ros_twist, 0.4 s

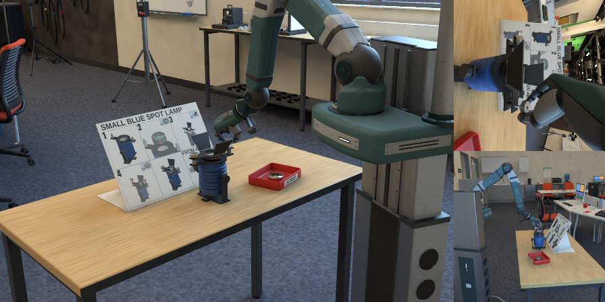R 216 -505 190, -32 -49 -81, 84 -54 0, 12, tips 15 28 124, 15 65 125, 7 45 64. Base. Camera 846 1191 745, -33 -89 -31, -94 35 -2

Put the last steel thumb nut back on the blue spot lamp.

twist: {linear: {x: 0.000, y: -0.002, z: -0.011}, angular: {x: 0.00, y: 0.00, z: 0.00}}
gripper: {position: 0.000}
thumb: {thumb_x: 0.000, thumb_y: 0.000, thumb_z: 0.000}
index: {index_x: 0.000, index_y: 0.000, index_z: 0.000}
middle: {middle_x: 0.000, middle_y: -0.002, middle_z: 0.003}
cmd_vel: {linear: {x: 0.000, y: 0.000}, angular: {z: 0.000}}
